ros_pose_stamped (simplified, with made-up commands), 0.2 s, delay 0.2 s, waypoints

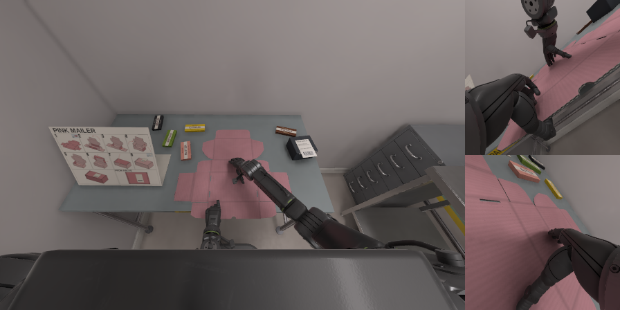R 506 -25 2, 1 0 -100, 89 46 1, 81, tips 14 -28 94, 21 112 91, 4 117 96, -13 112 91, -29 99 77. L 309 66 1, 47 0 -88, -88 0 -47, 28, tips 13 -11 91, 13 -68 92, 5 -37 62, -8 -33 55, -18 -33 50. Base. Head 0 56. Camera 119 0 736, 56 0 -83, 0 -100 0
right_pose: {position: {x: 0.5060, y: -0.0247, z: 0.0016}, orientation: {x: 0.521, y: 0.854, z: 0.003, w: 0.003}}
right_gripper: {position: 0.0806}
right_thumb: {thumb_x: 0.0145, thumb_y: -0.0281, thumb_z: 0.0942}
right_index: {index_x: 0.0208, index_y: 0.1121, index_z: 0.0905}
right_middle: {middle_x: 0.0037, middle_y: 0.1173, middle_z: 0.0958}
right_ring: {ring_x: -0.0134, ring_y: 0.1120, ring_z: 0.0906}
right_little: {little_x: -0.0294, little_y: 0.0989, little_z: 0.0769}
left_pose: {position: {x: 0.3085, y: 0.0656, z: 0.0013}, orientation: {x: -0.687, y: 0.685, z: -0.172, w: 0.172}}
left_gripper: {position: 0.0285}
left_thumb: {thumb_x: 0.0129, thumb_y: -0.0110, thumb_z: 0.0910}
left_index: {index_x: 0.0129, index_y: -0.0675, index_z: 0.0916}
left_middle: {middle_x: 0.0051, middle_y: -0.0367, middle_z: 0.0624}
left_ring: {ring_x: -0.0085, ring_y: -0.0335, ring_z: 0.0553}
left_little: {little_x: -0.0182, little_y: -0.0329, little_z: 0.0501}
base: {forward: 0.0000, left: 0.0000, turn_left: 0.000}
head: {pan: -0.001, tilt: 0.976}

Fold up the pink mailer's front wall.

right_pose: {position: {x: 0.5033, y: -0.0270, z: -0.0094}, orientation: {x: 0.521, y: 0.854, z: 0.002, w: 0.002}}
right_thumb: {thumb_x: 0.0182, thumb_y: -0.0231, thumb_z: 0.0976}
right_index: {index_x: 0.0208, index_y: 0.1122, index_z: 0.0905}
right_middle: {middle_x: 0.0051, middle_y: 0.1113, middle_z: 0.1006}
right_ring: {ring_x: -0.0134, ring_y: 0.1122, ring_z: 0.0905}
left_pose: {position: {x: 0.3185, y: 0.0556, z: 0.0313}, orientation: {x: -0.696, y: 0.688, z: -0.144, w: 0.145}}
left_gripper: {position: 0.0282}
left_thumb: {thumb_x: 0.0129, thumb_y: -0.0112, thumb_z: 0.0909}
left_index: {index_x: 0.0129, index_y: -0.0672, index_z: 0.0916}
left_middle: {middle_x: 0.0049, middle_y: -0.0369, middle_z: 0.0623}
left_ring: {ring_x: -0.0081, ring_y: -0.0337, ring_z: 0.0554}
left_little: {little_x: -0.0180, little_y: -0.0329, little_z: 0.0504}
base: {forward: 0.0000, left: 0.0007, turn_left: 0.000}
head: {pan: 0.006, tilt: 0.974}
